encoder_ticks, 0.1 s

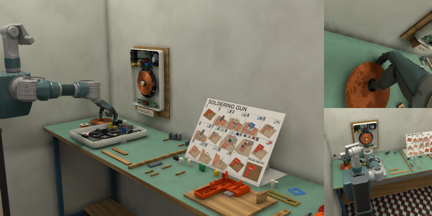R joints 83 2 -98 69 -130 88 -76, 635 86 18, 0 0 -100, 85 -53 0, 63, tips 15 8 125, 23 85 126, 6 86 125, -9 40 66, -21 39 60. Torso joints 613. Base. Camera -514 -1896 605, 61 76 -22, 78 -63 -1
2998,2069,931,2836,569,3045,1184,63,15,8,125,23,85,126,6,86,125,-9,40,66,-21,39,60,613,0,0,2048

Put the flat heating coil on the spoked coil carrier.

2998,2069,931,2836,569,3046,1184,57,15,13,125,23,81,126,6,81,125,-9,40,66,-21,39,60,613,0,0,2048
